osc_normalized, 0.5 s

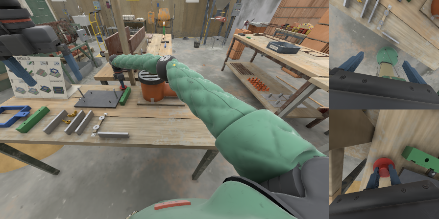R 1035 83 31, 0 0 -100, -97 -26 0, 26. L 519 201 388, 0 0 -100, 0 -100 0, 110. Camera 143 -19 550, 68 -21 -70, -29 -96 1

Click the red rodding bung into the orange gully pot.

[-0.004, 0.000, 0.379, 0.000, 0.005, -0.001, 0.99, 0.000, 0.000, 0.000, 0.000, 0.000, 0.000, -1.00]
